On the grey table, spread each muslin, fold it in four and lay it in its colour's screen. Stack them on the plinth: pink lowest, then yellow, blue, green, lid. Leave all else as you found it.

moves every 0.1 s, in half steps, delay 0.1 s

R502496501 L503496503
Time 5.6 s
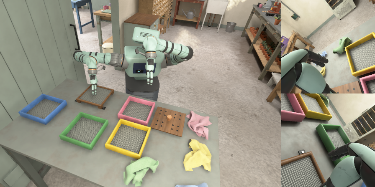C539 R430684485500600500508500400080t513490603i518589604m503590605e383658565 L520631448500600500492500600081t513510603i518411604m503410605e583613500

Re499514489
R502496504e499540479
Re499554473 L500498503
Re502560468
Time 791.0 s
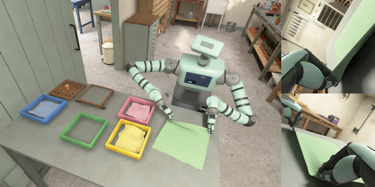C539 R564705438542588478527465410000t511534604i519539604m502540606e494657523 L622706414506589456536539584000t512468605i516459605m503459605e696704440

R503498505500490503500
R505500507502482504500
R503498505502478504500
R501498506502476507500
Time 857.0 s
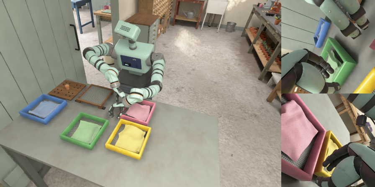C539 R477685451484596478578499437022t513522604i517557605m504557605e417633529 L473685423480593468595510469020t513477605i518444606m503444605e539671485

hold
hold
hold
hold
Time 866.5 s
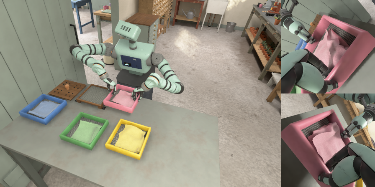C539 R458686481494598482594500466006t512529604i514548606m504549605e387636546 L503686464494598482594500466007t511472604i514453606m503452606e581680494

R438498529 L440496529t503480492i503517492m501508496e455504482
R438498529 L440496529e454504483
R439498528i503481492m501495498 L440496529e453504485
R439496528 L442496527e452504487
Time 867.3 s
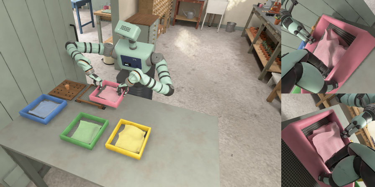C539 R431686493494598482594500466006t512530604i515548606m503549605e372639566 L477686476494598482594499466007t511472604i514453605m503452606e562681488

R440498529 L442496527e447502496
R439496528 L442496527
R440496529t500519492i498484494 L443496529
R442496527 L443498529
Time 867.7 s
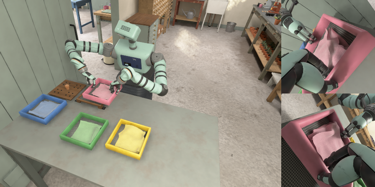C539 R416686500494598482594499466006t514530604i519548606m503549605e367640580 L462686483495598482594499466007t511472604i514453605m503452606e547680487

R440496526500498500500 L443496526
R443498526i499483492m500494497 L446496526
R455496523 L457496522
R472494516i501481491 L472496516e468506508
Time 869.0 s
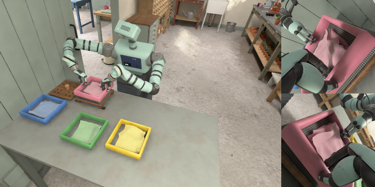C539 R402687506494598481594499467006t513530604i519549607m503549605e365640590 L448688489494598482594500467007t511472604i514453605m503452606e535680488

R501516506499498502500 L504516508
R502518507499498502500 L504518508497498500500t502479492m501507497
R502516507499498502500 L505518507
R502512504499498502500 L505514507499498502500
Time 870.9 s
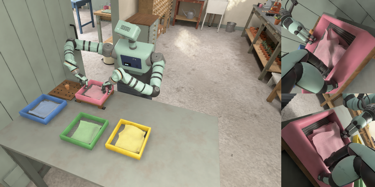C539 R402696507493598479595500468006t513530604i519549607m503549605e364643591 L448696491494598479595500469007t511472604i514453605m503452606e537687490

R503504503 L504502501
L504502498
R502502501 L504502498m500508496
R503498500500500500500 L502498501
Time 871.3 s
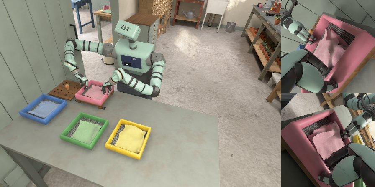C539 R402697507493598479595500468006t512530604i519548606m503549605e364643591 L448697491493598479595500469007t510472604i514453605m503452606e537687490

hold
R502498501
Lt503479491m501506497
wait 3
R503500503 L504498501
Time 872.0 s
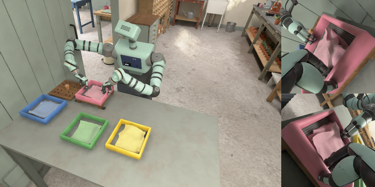C539 R402697507494598479595499468006t512530604i519548606m503549605e364643591 L448697491494598479595499469007t510472604i514453605m502452605e536687490

L504500501
R504502501
L504502501
R503504503
hold
Rt502519492i498483492m501495499
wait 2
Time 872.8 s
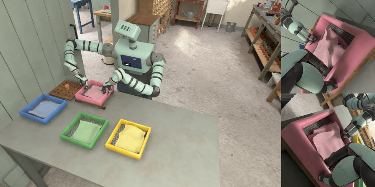C539 R402697507494597479595499468006t512529604i520548606m503549605e364643591 L448697491493598479595500469006t510471604i514453605m502452605e537687490

hold
hold
Rt503520492i491483492
hold
hold
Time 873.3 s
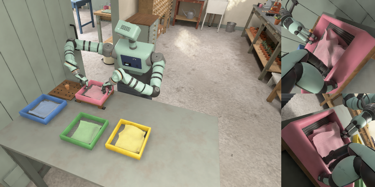C539 R402697507493598479595499468006t512529604i522548606m503549605e364643591 L448697491493598479595500469007t510471604i514453605m502452605e537687490

Rt505520492i494481491m500495497
R503498500500500500500 L503498500
hold
hold
hold
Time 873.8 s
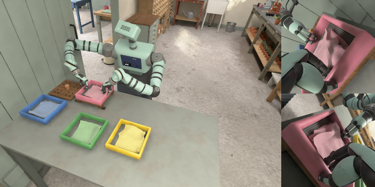C539 R402697507494598479595499468006t512529604i522548606m503549605e364643591 L448697491494598479595499469007t510472604i514453605m502452605e537687490

R502496501 L502498501
Rt506520492i495480491m501494498
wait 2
Rt507520492i498482492
hold
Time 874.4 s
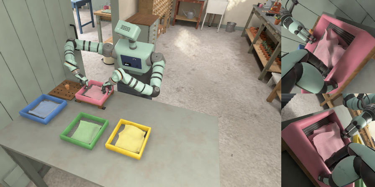C539 R402697507494598479595499468006t512529604i518548606m503549605e364643591 L448697491494598479595499469007t510472604i514453605m502452605e537687490

hold
Ri495481491
Ri494480490
hold
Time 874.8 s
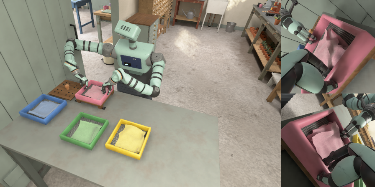C539 R402697507494597479595499468006t514529604i519548606m504548605e364643591 L448697491494598479595499469007t510472604i514453605m502452605e537687490

Ri497481491
Ri499482492
Rt505518494i499485494m500496498 Lt502482493i503516493
Rt502508498i499494498m500498499 Lt501492498i502507498m501503499
Rt500499500i499500500m500501500 Lt500501500i500499500m500499500
Ri500501500 Lt500501500
Rt500498500i500501500m500502500 Lt500501500i499498500m499498500
Rt500498500i500502500m500502500 Lt500502500i499498500m500498500
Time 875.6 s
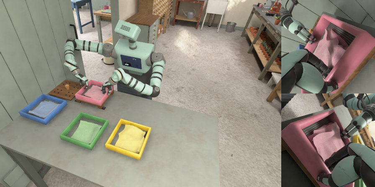C539 R402697507494598479595499468010t513527604i517549606m503550606e364643591 L448697491494598479595499469010t510474604i514451605m502451606e537687490

Rt500495500i500504499m500505500 L502496501t500504500i499495500m500495500
Rt500491500i500512499m500509500 Lt502509500i501490500m501490500
Rt500494500i500509499m500507500 Lt502506501i502491500m501492500
hold
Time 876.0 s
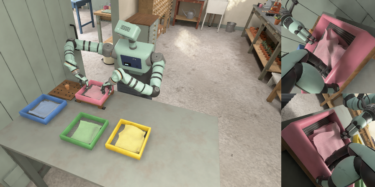C539 R402697507494598479595499468025t513520604i517559606m503558606e364643592 L448697491494598479595499469025t511480604i514443605m502442606e537687490

Ri501501500 Lt501500500i503498500
Li503500500m501500500
hold
Lt501500500
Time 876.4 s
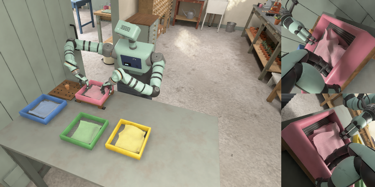C539 R402697507494598479595499468027t513519604i518560606m503559606e364643592 L448697491494598479595499469027t512480604i518441605m504441606e537687490

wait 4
R506496499 L506498499
hold
hold
hold
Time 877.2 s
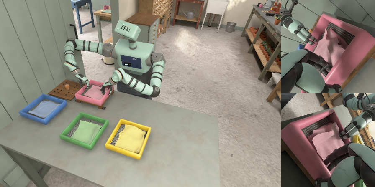C539 R402697507494598479595499468027t513519604i518560606m503559606e364643591 L448697491494598479595499469027t513480604i518441605m504441606e537687490

R502492501 L504492501
R502486501 L504484501499502502500
R502476501 L504476501
R502468501499500502500 L502468501
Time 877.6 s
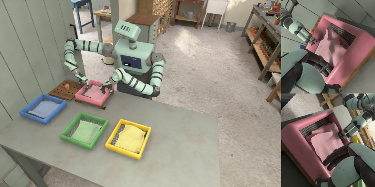C539 R402695507494598479595499468027t513519604i518560606m503559606e364643591 L449695491493597478595500468027t513480604i518441605m504441606e537686490

R500466500 L500464500500502500500
R499468502 L502466501
R500472503500502500500 L502472501
R503480503 L503480500
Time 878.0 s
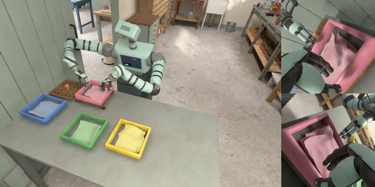C539 R401688507493597478595500467027t513519604i518560606m503559606e364641592 L448688491493597479594500467027t513480604i518441605m504441606e536680488

R502488501 L503488500499502502500
hold
L503498503500500500500
hold
hold
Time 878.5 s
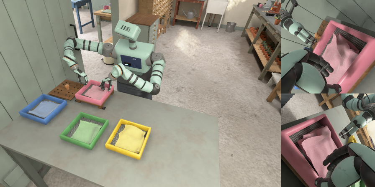C539 R401687507493597478594499467027t513519604i518560606m503559606e365640592 L448687491493597478594500467027t513480604i518441605m504441606e536679488

R515494484499500502500 L513494484
R529492464 L526490465499500502500
R541488446499500502500 L540488445
R549486434497500503500 L547486433497500500500e531502497
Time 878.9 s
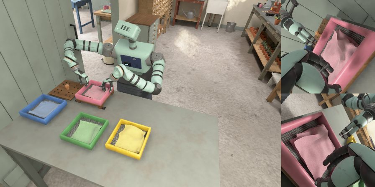C539 R405686501492597478594500467027t513519604i518560606m503559606e365641588 L452686485492597478594500467027t513480604i518441605m504441606e538679487

R551486431496500502500 L548486428496500502500
R550488429496502502500e527504419 L549488427496500502500
R551494428496502502500e532502423 L551494428
R554500428494500501500e537504422 L551500431497498500500
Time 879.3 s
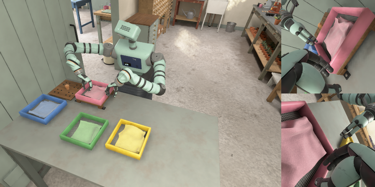C539 R417684483491597477594501467027t513519604i518560606m503559606e371642567 L463684467491597476594501466027t513480604i518441605m504441606e547678487

R552504429494500501500e541510425 L551504431494498501500
R552504429496500502500 L551504428
R551504428496500502500 L551504428497500500500
R551504428494500501500 L550504429497500500500
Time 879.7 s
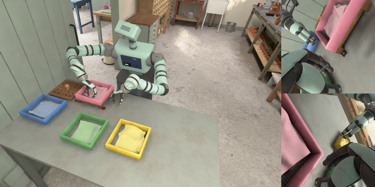C539 R428686467490596475594501467027t513519604i518560606m503559606e381644550 L474686450490596474594501466027t513480604i518441605m504441606e552678486

R551504428 L550504429
R550504429494502501500 L550504429496500499500
R550504429 L550504429494500501500
R550504432496500502500 L546504434
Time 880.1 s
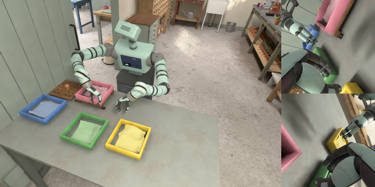C539 R437687452490596473594500467027t513519604i518560606m503559606e391647540 L484687436490596473594500466027t513480604i518441605m504441606e553676486

R540504447496500502500 L537502448497498500500
R526502465 L525500466
R513498484 L511496486
hold
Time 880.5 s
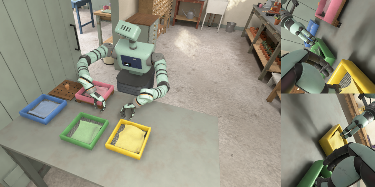C539 R445689441490596472594501467027t513519604i518560606m503559606e406649530 L491688425489595472594501467027t513480604i518441605m504441606e551672485

R499496504497500500500
hold
hold
hold
R499496504
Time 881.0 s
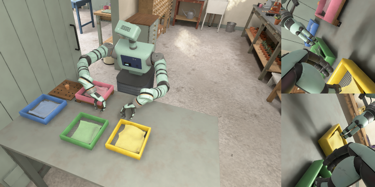C539 R445689441489595471594501467027t513519604i518560606m503559606e407650530 L491688425490595471594500467027t513480604i518441605m504441606e551672485

R496496505 L496496505
hold
hold
hold
B500501500
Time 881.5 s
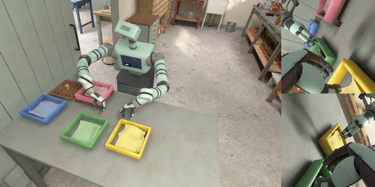C539 R444689441489595471594501467027t513519604i518560606m503559606e406650530 L490688425490595471594500467027t513480604i518441605m504441606e551672485

B504507500
B511518500
B519531500
B524541501
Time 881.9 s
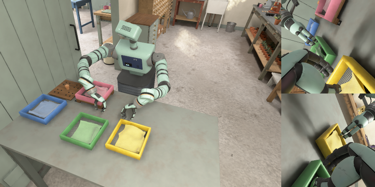C539 R447688438490595471594500467027t513519604i518560606m503559606e409650526 L493687421490595471594500467027t513480604i518441605m504441606e554672482

B528547501
B529548501
B527545501
B523539501
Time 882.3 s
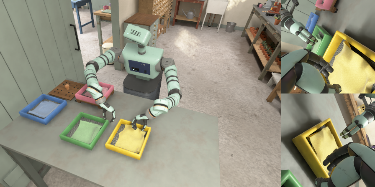C539 R464689417489595472594501467027t513519604i518560606m503559606e424650508 L511689401490595471594501467027t513480604i518441605m504441606e568672464

B517529501
B510517500
L495492509
hold
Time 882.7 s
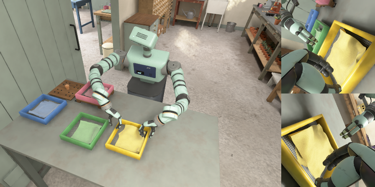C539 R472689408489595471594501467027t513519604i518560606m503559606e433649497 L519688392490595471594501467027t513480604i518441605m504441606e579672453

hold
hold
hold
hold
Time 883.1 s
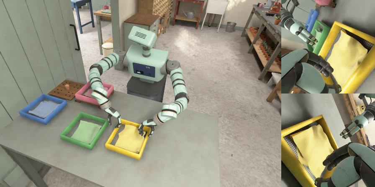C539 R472689409489595471594501467027t513519604i518560606m503559606e434650497 L518688392490595471594500467027t513480604i518441605m504441606e579672453

hold
hold
hold
hold
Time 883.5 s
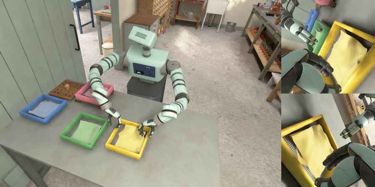C539 R472688409489595471594501467027t513519604i518560606m503559606e434650497 L518688392490595471594500467027t513480604i518441605m504441606e579672453

R499506504 L499506504
R498514506 L499514504
R498522506 L499522504
R497528507 L498528506
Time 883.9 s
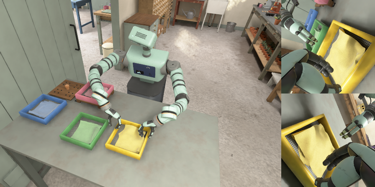C539 R472691409489595471594501467027t513519604i518560606m503559606e433651497 L518691392490595471594500467027t513480604i518441605m504441606e579673453

R497530507 L496532505
R498530506498502499500 L496532505
R499532504 L499532504500502500500
R499530504500500500500 L499530504
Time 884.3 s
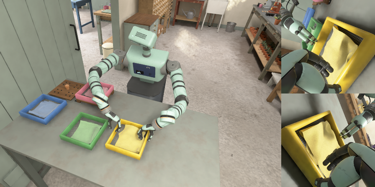C539 R471699409490595471594500466027t513519604i518560606m503559606e432655498 L518699393490595471594500467027t513480604i518441605m504441606e579678454

R499524504 L500524503
R502514504 L502514504
R502506504 L502504504
hold
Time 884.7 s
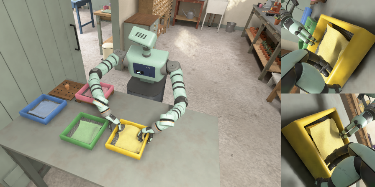C539 R471704409490595471594500467027t513519604i518560606m503559606e432658498 L518704393490595471594500466027t513480604i518441605m504441606e579681455

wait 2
Rt500505500i500494500m500494500 Lt500495500i500506500m500506500
hold
Ri500494500m500494500 Lt500495500i500506500m500506500
Rt500504500i500494499m500494499 Lt500496500i500506500m500506500
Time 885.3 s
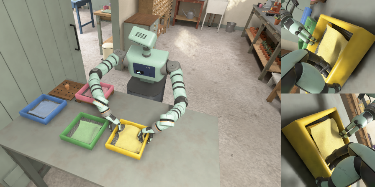C539 R471704409490595471594500467018t513523604i518555606m503554606e432658498 L518704393490595471594500466018t513477604i518446606m504446606e579681455

Ri500494499m500494499 Lt500496500i500506500m500506500
Rt499503500i500495500m500498500 Lt500496500i500506500m500506500
R499496504t499504500i500499500m500501500 Lt500496500i500507499
Rt500504500i500501500m500501500 Lt500499500i500503499m500502499
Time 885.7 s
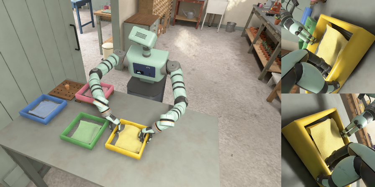C539 R471704409490595471594500467012t513526604i518550605m503550606e432658497 L518704393489595471594500466010t513473605i518450606m504450606e579681455

Rt500504500 Lt500492497i500507497m500504497
Rt500504500 L500498503t501484494i499512495m500507496
Rt500503499i499497499m500498499 Lt502478491i499515493m500509496
Rt501510496i499491497m500495498 Lt502479492m500508497
